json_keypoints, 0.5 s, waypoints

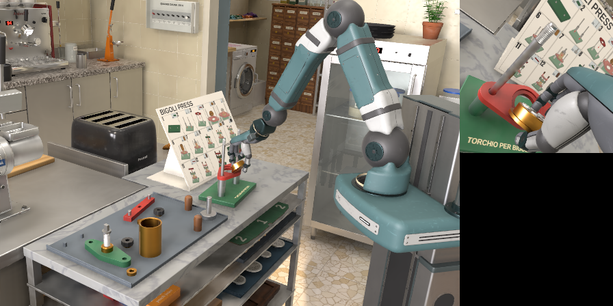R 311 -425 112, 2 -4 -100, 48 -87 4, 23, tips 15 19 125, 16 70 125, 7 44 74. Base. Camera 754 991 670, -26 -91 -33, -96 26 6
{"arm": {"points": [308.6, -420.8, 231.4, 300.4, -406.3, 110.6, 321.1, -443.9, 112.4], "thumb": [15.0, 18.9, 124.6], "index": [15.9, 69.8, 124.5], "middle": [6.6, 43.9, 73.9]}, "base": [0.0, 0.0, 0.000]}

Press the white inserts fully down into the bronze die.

{"arm": {"points": [302.0, -414.2, 213.5, 292.0, -397.1, 93.5, 310.5, -431.4, 93.5], "thumb": [15.2, 19.0, 124.9], "index": [14.8, 68.6, 125.1], "middle": [6.6, 43.4, 73.5]}, "base": [-0.5, 0.0, -0.002]}
